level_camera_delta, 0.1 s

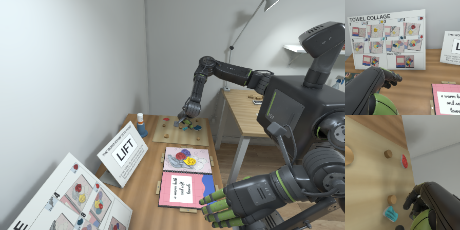R 104 578 835, 35 90 25, -59 1 81, 17, tips 17 24 106, 17 68 108, 6 43 75, -10 40 66, -22 39 60. L 143 395 265, -17 88 44, 93 -1 37, 96, tips 15 12 123, 21 -106 124, 4 -106 125, -13 -107 122, -28 -104 102. Base. Camera 1454, 2 52 85, 100 -3 0

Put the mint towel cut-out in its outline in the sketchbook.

R500500500500500500498t500499500i500499500m500500499r500500499l501500500 L500500500t500500500i500500500m500500500
